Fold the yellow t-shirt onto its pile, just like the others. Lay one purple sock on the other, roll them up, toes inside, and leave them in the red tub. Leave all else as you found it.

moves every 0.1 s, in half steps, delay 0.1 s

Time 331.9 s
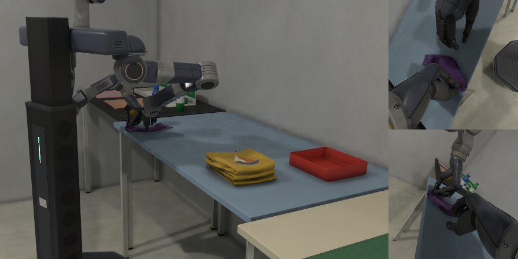C515 R445632757493591542487458590020t515529624i521564625m504565625r487565622l472567609e512560677 L422634781466594503407465509005t513460625i522448626m504432624r488446621l472444610e352612761

L516506498504500528500
L513508496503500526500
L513512496503502526500
L513512496503502526500
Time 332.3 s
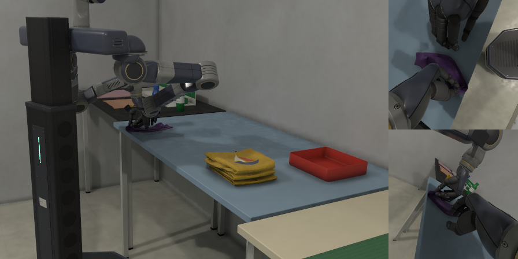C515 R445632757493591542487458590020t515529624i521564625m504565625r487565622l472567609e512560677 L425635781446584505416446508005t513460625i522448626m504432624r488446621l472444610e361606769

L509506495502500516500e527480515
hold
hold
hold
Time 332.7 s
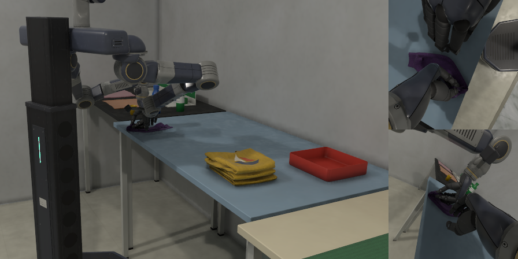C515 R445632757493590542487457590020t515529624i521564625m504565625r487565622l472567609e512560677 L427636781436576507424435508003t513460624i522448626m504436623r488446621l472444610e367602772

L499502498499502490500
L501502498496502478500t503494497i498504498m500496501r499496501l500496500
L504502499497500474500t502507500i499490501m500493502r500491500l500493500
L504502499497500474500t502518500i499481500m500492502r500482500l500484500
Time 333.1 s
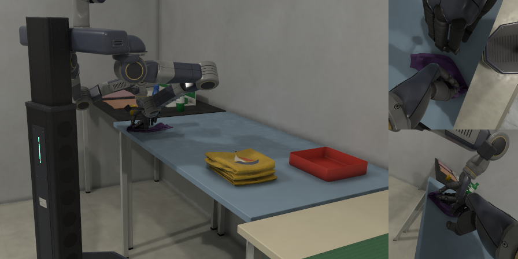C515 R445632757493591542487457590020t515529624i521564625m504565625r487565622l472567609e512560677 L427637781442581507419442509004t513460624i522448626m504435624r488445622l472443610e364604771

L501502498497500474500t502520501i499481500m500492502l500484500
L501502498496500472500t501515500i500485499m500492501
L503504497496500472500t500506500i500489499m500492501r500495500l500494499
L504504499496500472500i500490499m500493501r500498500
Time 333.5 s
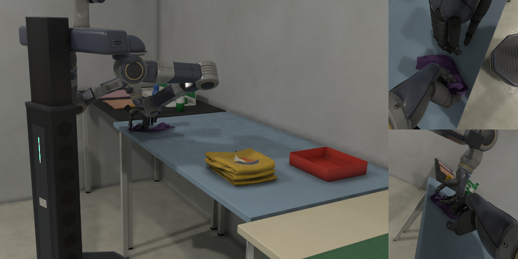C515 R445632757493591542487457590020t515529624i521564625m504565625r487565622l472567609e512560677 L429637780459591505409459510032t515478625i521433625m504430625r488428622l472426610e358609765

L504504499496500472500i500491500
L504504499497500474500i500492501m500495502
L503502497498500478500
L501502498498500480500
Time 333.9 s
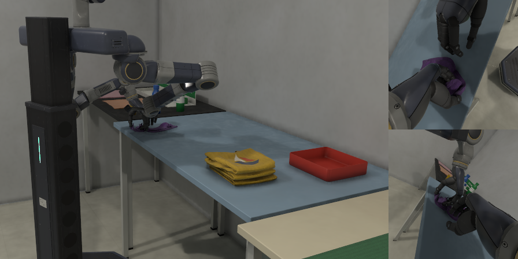C515 R445632757493591542487457590020t515529624i521564625m504565625r487565622l472567609e512560677 L430638780479598502403479511040t515480625i521425624m504426625r488426622l472424609e352614758

L499502498498500480500
L498502499497500482500i500499501m500498501
Li500501501m500499501
Li500502501m500500501
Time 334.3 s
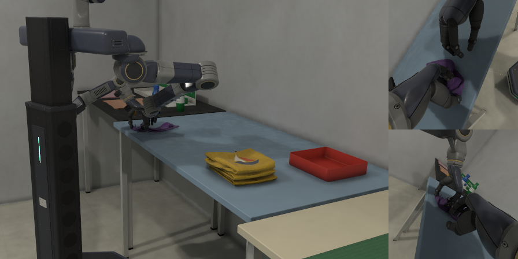C515 R445632757493591542487458590020t515529624i521564625m504565625r487565622l472567609e512560677 L431638780493600501401493511042t515480625i521422625m504424626r488426622l472424609e350618750

Li500503500m500501500
Lm500501500
L498500499i500503500m500501500
Li500502500m500501500
Li500502500
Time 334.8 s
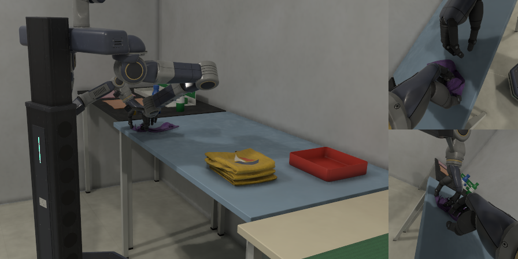C515 R445632757493591542487457590020t515529624i521564625m504565625r487565622l472567609e512560677 L431638780494600500401494511040t515480625i521425626m504425626r488426622l472424609e350618750

Li500502499m500501499
hold
L500498500501500496500t500508499i500491499m500492499r500491500l500491500
L504496499500498492500t500511500i501486500m500487500r500489500l501490500
L506496498499498490500i500487500l501492500
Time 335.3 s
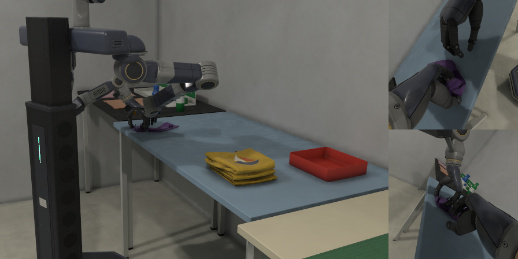C515 R445632757493591542487458590020t515529624i521564625m504565625r487565622l472567609e512560677 L431638780496600500401496511046t515483624i521423625m504422625r488422622l472419609e349619749

L505496496500500492500i500495500m500496500l500496500
L506496498500500494500
L506496498499500496500i500502500l500499500
L503498497499500496500
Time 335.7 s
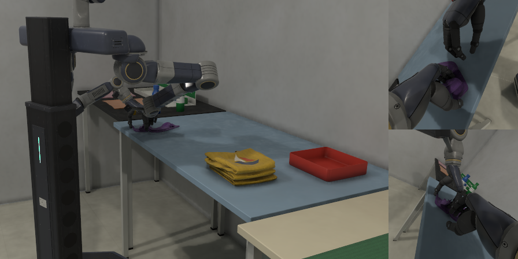C515 R445632757493591542487458590020t515529624i521564625m504565625r487565622l472567609e512560677 L433638780502600500401502510061t515491625i521415625m504415625r488416622l472413609e349620747

hold
hold
L499496498i500501500m500501500r500501500l500502500
L498488499501500502500t500496500i500506500m500505500r500505500l500506500
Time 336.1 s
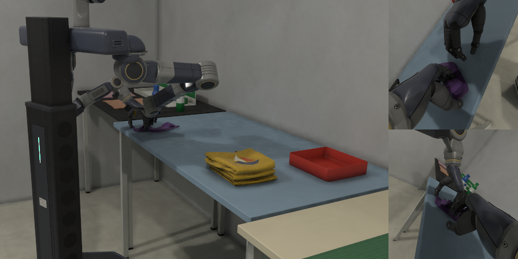C515 R445632757493591542487458590020t515529624i521564625m504565625r487565622l472567609e512560677 L433637780503600500401503510061t515491625i521416625m504415625r488416622l473413609e349620746

L496480501
L496480501501498504500t500496500m500505500r500505500l500504500
L497482503501498504500t500496500m500503500
L501486502500498506500t500498500i500501500m500501500r500505500l500505500
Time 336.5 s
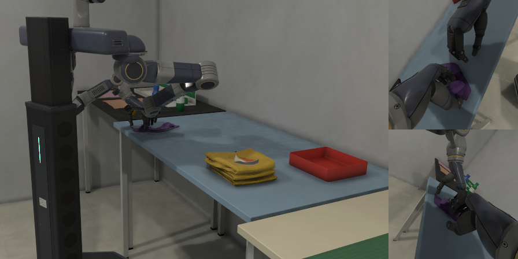C515 R445632757493591542487458590020t515529624i521564625m504565625r487565622l472567609e512560677 L433634780501600500400501510051t515487625i521422625m504421625r488421622l472419609e350619749

L507488502500498506500t500494499i500504500m500501500r500505500l500506500
L515492502502498506500t500499500i500501500r500503500l500503500
L521494500502498508500t500495499i500503500m500502500r500503500l500503500e512480536
L523498500500498508500t500501500i500498500m500501500r500496500l500496500
